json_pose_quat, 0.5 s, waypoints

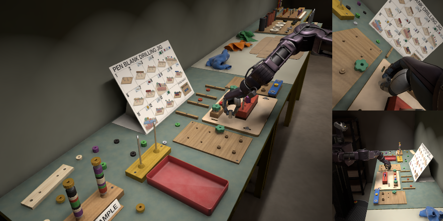R 483 119 51, -1 0 -100, 95 30 -1, 9, tips 13 28 104, 20 50 105, 5 51 105, -8 34 48, -18 34 43. Base. Camera -35 866 588, 67 -54 -51, -65 -76 -5
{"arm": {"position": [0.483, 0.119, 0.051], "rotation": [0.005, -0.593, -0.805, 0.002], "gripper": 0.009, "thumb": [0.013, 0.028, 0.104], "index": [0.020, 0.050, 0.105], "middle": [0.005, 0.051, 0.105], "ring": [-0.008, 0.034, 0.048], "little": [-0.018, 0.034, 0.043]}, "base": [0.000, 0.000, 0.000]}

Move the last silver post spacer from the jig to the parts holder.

{"arm": {"position": [0.483, 0.122, 0.024], "rotation": [0.004, -0.593, -0.805, 0.000], "gripper": 0.000, "thumb": [0.014, 0.039, 0.101], "index": [0.018, 0.044, 0.103], "middle": [0.005, 0.044, 0.102], "ring": [-0.008, 0.035, 0.047], "little": [-0.018, 0.035, 0.042]}}
